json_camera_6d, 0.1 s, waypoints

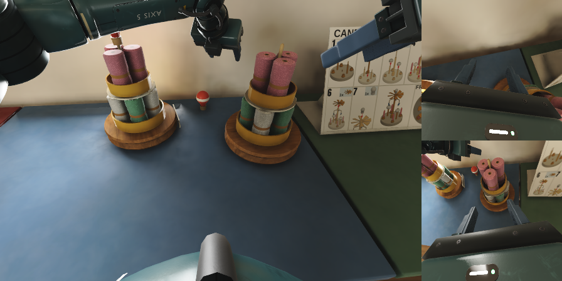R 196 -118 259, -24 5 97, 95 -21 24, 66. L 39 -243 532, 25 6 97, 94 24 -26, 66. Base. Head 1 43. Camera 393, 0 -73 -68
{"right": {"position": [0.196, -0.118, 0.259], "rotation": [-0.220, -0.976, -0.003, 0.946, -0.214, 0.243], "gripper": 0.066}, "left": {"position": [0.039, -0.243, 0.532], "rotation": [0.248, -0.969, -0.001, 0.935, 0.240, -0.260], "gripper": 0.066}, "base": [0.000, 0.000, 0.000], "head": [0.022, 0.752]}

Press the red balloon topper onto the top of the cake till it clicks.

{"right": {"position": [0.196, -0.119, 0.259], "rotation": [-0.224, -0.975, 0.003, 0.947, -0.217, 0.237], "gripper": 0.066}, "left": {"position": [0.007, -0.227, 0.573], "rotation": [0.154, -0.988, 0.020, 0.975, 0.149, -0.163], "gripper": 0.066}, "base": [0.000, 0.000, 0.001], "head": [0.012, 0.747]}
